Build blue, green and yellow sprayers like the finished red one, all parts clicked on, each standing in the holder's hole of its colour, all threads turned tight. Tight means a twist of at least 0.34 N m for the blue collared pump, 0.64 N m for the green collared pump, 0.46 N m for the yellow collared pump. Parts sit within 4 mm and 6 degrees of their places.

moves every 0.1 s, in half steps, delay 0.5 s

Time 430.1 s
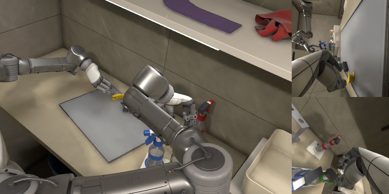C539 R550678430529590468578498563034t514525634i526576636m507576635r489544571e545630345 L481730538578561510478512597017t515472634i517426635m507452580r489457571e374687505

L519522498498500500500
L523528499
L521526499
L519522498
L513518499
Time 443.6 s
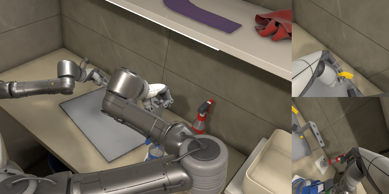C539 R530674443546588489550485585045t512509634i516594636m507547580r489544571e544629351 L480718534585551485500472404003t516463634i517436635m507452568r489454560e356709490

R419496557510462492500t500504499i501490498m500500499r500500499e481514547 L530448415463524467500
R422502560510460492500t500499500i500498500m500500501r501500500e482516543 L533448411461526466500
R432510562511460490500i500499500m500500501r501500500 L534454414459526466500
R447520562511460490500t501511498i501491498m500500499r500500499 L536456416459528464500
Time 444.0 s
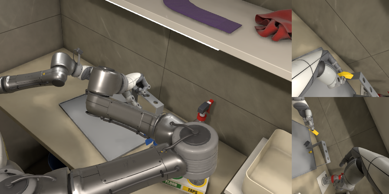C539 R512671456552585507525477594027t514521634i516581636m507547580r489544571e541630361 L484703518588525460476451416003t516463634i517436635m507452568r489454560e351706491

R470526550508466492500t500501500i499501500m500501500r499500500 L530466431463524467500
R494526534507476496500t500501500m500501500 L521478454471518475500
R504520517504486499500m500500501 L510490474481512483500
R505510503i500502500
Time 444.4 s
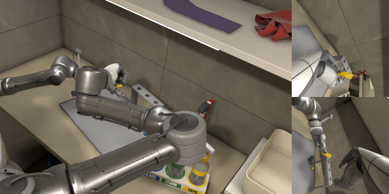C539 R495671470554580528496470595023t514522634i517576635m507547580r490544571e537631372 L490691500582491443450439439003t516463634i517436635m507452568r489454560e353708490

R502502499
hold
hold
hold
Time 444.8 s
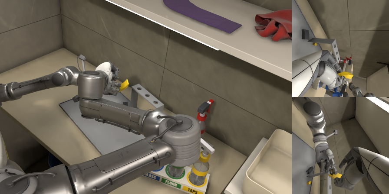C539 R489676480551575542474466591021t514524634i516576635m507548580r489543571e535638376 L494684488567460438430439463003t516463634i517436635m507452568r489454560e358713487

hold
L501496496
hold
R501496496
hold
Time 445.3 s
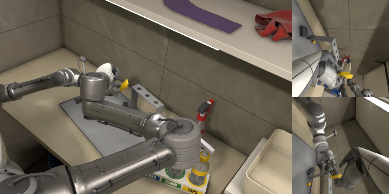C539 R490677481550575543473466590022t514524634i516577635m507547580r489544571e536640375 L494684487566458437428440465003t516463634i517436635m507452568r489454560e359713487

hold
hold
R507512506497500497500
R515524514493500494500
R517528516
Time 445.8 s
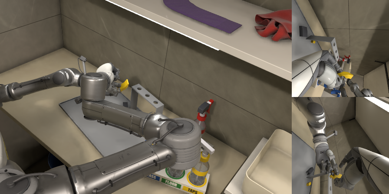C539 R490677481550575543473466590022t514524634i517577635m507547580r489544571e536640375 L494684487566458437428440465003t516463634i517436635m507452568r489454560e359713487

R516522512499500498500e501508502
R512514503
R505504497500500500500
hold
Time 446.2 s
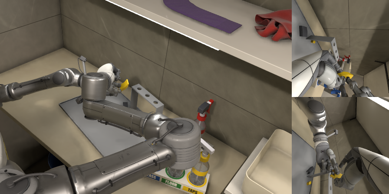C539 R491679482551575542473468591022t514524634i517577635m507547580r489544571e536640375 L494684487566458437428440465003t516463634i517436635m507452568r489454560e359713487

R499496498t500501500
Rt501505500i500496500
hold
hold
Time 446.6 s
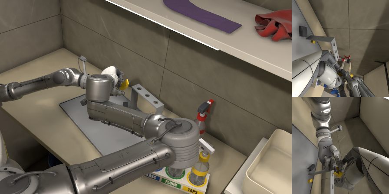C539 R494683484552575541472470591022t514524634i516577635m507547580r489544571e535641377 L495684487566458437428440465003t516463634i517436635m507452568r489454560e359712487

Rt501503500i500496500
Ri500496500
Rt501503500i500496500
Rt501503500i500496500
Ri500496500
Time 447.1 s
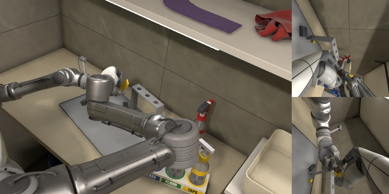C539 R494683484552575541472470591017t515528634i517575635m507547580r489544571e535641377 L494684487566458437428440465003t516463634i517436635m507452568r489454560e359713487

Rt500503500i500495500
Rt500498500i500495500
Rt500501500i500498499
Rt500509498i501491497m500500498r500500499
Rt502517495i503483494m500500496r500500497
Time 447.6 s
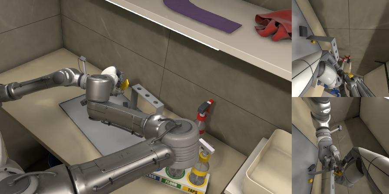C539 R494683484552575541472470591010t516532634i517570635m507547580r489544571e535641377 L495684487566458437428440465003t516463634i517436635m507452568r489454560e359713487

Rt502521493i504479492
Rt502520493m500500497r500500497
Rt501519494m500500497r500500497
Rt501519494m500500497r500500497 Lt501492498i501509497m500500499r500499500
Rt501519494m500500497r500501497 Lt501495499i500506498
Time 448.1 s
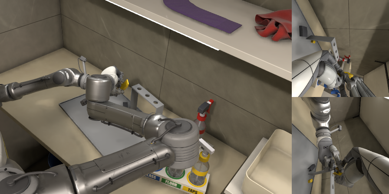C539 R494683484552575541472470591009t516532634i516568635m507547580r489544571e535641377 L495684487566458437428440465003t516463634i517436635m507452568r489454560e359713487

Rt501519494i502484495m500500497 Lt501496499i500504499m500500501r500500502
Rt500513497i501491498m500499503 Lm500501503r500501503
Rt498496502i500510503m499501524
Rt495476503i503529503m498520550r500499503 Lm500500503
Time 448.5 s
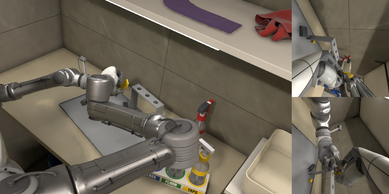C539 R494683484552575540473470591007t516534634i518567635m507547576r489544567e535641377 L494684487566458437428440465003t516463634i517436635m507452568r489454560e359713487

Rt493460500i504536501m498550556r500499506
Rt494464498i506526499m501564537r500499506
Rt497478496i506519496m501556519r500500504 Lt499503501i501510497r500500501
Rt499490497m502529501 Li502510497
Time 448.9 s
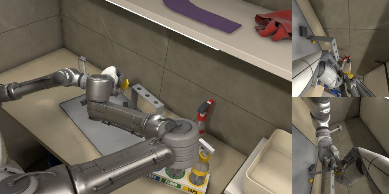C539 R494683484552575540473470591007t516534634i518568635m507547573r489545564e535641377 L494684487566458437428440465004t516464634i517435635m507452569r489454562e359713487

Ri502507498m501508499 Li501507498
Li501504499
Rt500499500 Lt500498500i500501500
Lt500499500i500499500
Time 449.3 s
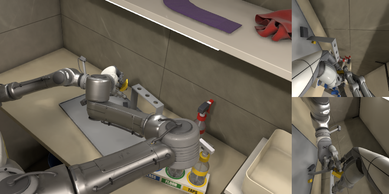C539 R494683484552575541472470591077t510500636i522602638m505584633r489543569e535641376 L494684487566458437428440465001t517460633i516432636m507452572r489455563e359713487

Lt500500499i499499500
Lt500501500i500499500
Li500499500
Lt500503500i500496500
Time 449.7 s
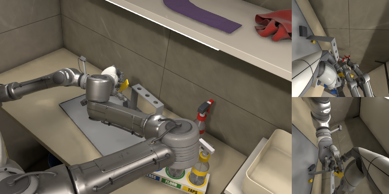C539 R494683484552575541472470591104t509490633i526611635m507613635r489544571e535641377 L495684487566458437428440465004t516464634i517436635m507452572r489455564e359713487

Lt499505500i499494500m500500502r500501502
Lr500501504
Lm500500502r500501505
Lm499500502r500501505
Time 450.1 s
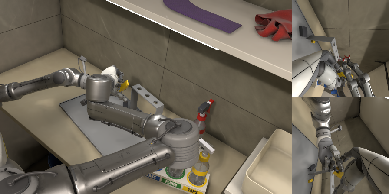C539 R494683484552575541472470591104t509489633i526612635m507613635r489544571e535641377 L495684487566458437428440465006t516465634i517434636m507452572r489455564e359713487

Lt500501500m499500502
L498500500m500500502
L490504506m500500502r500500501
L482508514m500500502
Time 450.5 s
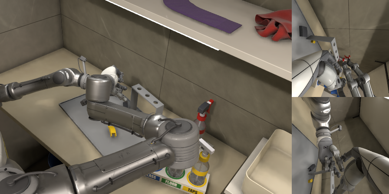C539 R494683484552575541472470591104t509490633i526612635m507613635r489544571e535641377 L495684487566458437428440465013t515469634i516429636m507452573r489456566e359713487

L472514522m500500502
R501496496500502502500t501504501i500499501m500497501 L467518525m500500502
R511492486498512508500t501508501i500495501m500494501 L473514520m500500502
R527484471498522516500t502510501i500492500m500491500 L483508512
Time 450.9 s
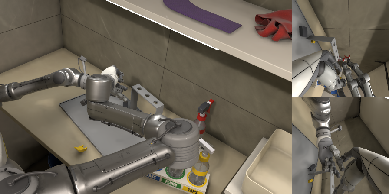C539 R494683484552575541472470591104t509490633i526612635m507613635r489544571e535641377 L494684487566458437428440465014t515471634i516428636m507452576r489457571e359713487

R548478452499530522500t502511500i500490500m500490500 L493502504m500500502
R566472437498536524500t502510500i500490500m500489500e524482448 Lm500501501
R574468431496536526500t502510500i500490500m500489500
R574466429497534524500t502510500i500490500m500489500
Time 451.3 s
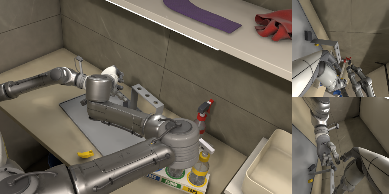C539 R494683484552576540473470591104t509490633i526612635m507613635r489544571e535641377 L489687492566458437428440465014t515471634i516427636m507452578r489457571e354712486

R574468427497534524500t502511500i500489500m500489500
R577472425497534524500t502510500i500489500m500489500e522476423
R577474425497532522500t501509500i500489500m500489500e515472426
R577476425497532522500t500504499i500498499m500497499e514478423
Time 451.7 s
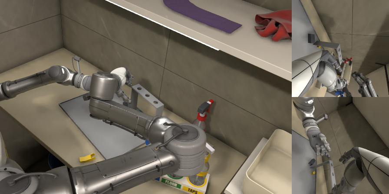C539 R503679475547583529497469595081t511504634i526600636m507601636r489544571e539639369 L487689494566458437428440465014t515471634i516427636m507453580r489457571e353713485

R577480425497534524500t500498500i500499500m500499500e509478424
R579484426497534524500t500499500i500498500m500498500
R579488426495534523500t500501500i500499500m500499500
R577496425494536525500t501511499i500495500m500495499r500500498
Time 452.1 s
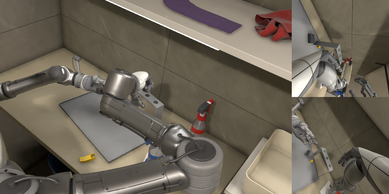C539 R519674460536592517525473593054t513516634i526587636m507587636r489544571e544635353 L487689494566458437428440465014t515471634i516428636m507453580r489457571e353713486

R572512430496536526500t500502500i500499500m500499500r500500501
R561524442497534524500t500504500i500497500m500497500r501500500
R540532462498526518500t499497501i500501500m500501501r500500501
R519530482498516510500m500501500
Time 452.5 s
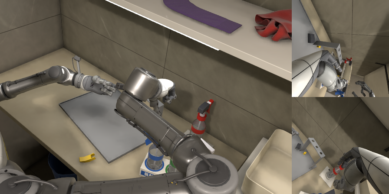C539 R534670444523597508551481584047t513519634i526582635m507582635r489544571e546630336 L487689494566458437428440465014t515471634i516428636m507453580r489457571e353713486

R506520493499508504500i500501500
Rt500499500
hold
hold
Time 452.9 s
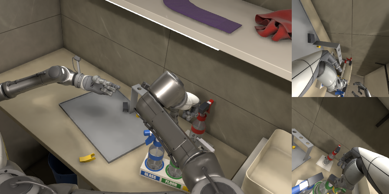C539 R549673430505600502573495568039t514524634i526579635m507579635r489544571e546630323 L487689494566458437428440465014t515471634i516428636m507453580r489457571e353713486

hold
hold
R498498501
hold
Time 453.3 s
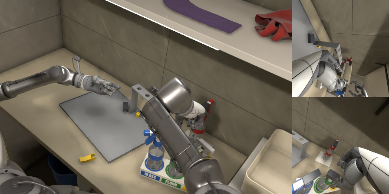C539 R552677427500600501578499563041t514522634i526580635m507580635r489544571e547632322 L487689494566458437428440465014t515471634i516428636m507453580r489457571e353713486

hold
hold
R499514498e501504504
R499530498e501510502
R499538498
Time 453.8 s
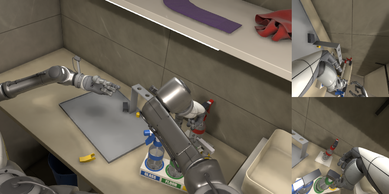C539 R551677428500600501578499563042t514522634i526580635m507580635r489544571e547632322 L487689494566458437428440465014t515471634i516428636m507453580r489457571e353713486

R499536498
R499530498
R499524498
R499514498
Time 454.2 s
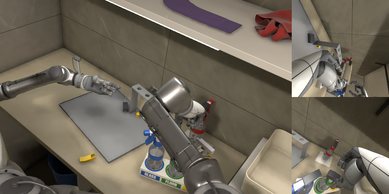C539 R551678428500600501578499563042t514522634i526580635m507580635r489544571e547632322 L487689494566458437428440465014t515471634i516428636m507453580r489457571e353713486

hold
hold
Rt500502500i500498500m500498500
Rt501505500i500495500m500495500
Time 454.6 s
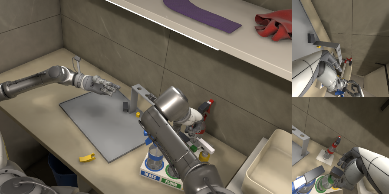C539 R551686428500600501578499563042t514522634i526580635m507580635r489544571e547636322 L487689494566458437428440465014t515471634i516428636m507453580r489457571e353713486

Rt501505500
Rt501505500i500495500m500495500
Rt501504500i500495500m500495500
Rt501504500i500495500m500495500
Rt501504500i500495500m500495500
